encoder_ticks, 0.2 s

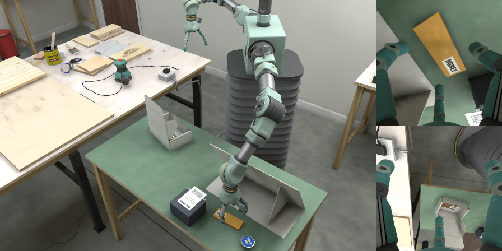R joints 114 58 -100 122 -111 112 87, 395 -271 381, 0 0 -100, -50 86 0, 142, tips 0 -82 147, 71 41 147, -71 41 147. L joints 79 90 -135 69 -75 46 12, 199 710 50, 0 0 -100, 52 85 0, 103, tips 0 59 147, 52 -30 147, -52 -30 147. Torso joints 492. Base. Camera 274 1615 1236, 7 -78 -62, -100 -6 -4
3341,2704,910,3441,790,3323,3040,142,0,-82,147,71,41,147,-71,41,147,2952,3077,515,2839,1195,2573,2189,103,0,59,147,52,-30,147,-52,-30,147,492,0,0,2048

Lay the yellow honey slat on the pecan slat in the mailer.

3341,2702,909,3439,790,3322,3040,142,0,-82,146,71,41,147,-71,41,147,2952,3076,515,2837,1197,2573,2188,104,0,60,147,52,-30,147,-52,-30,147,492,0,0,2048
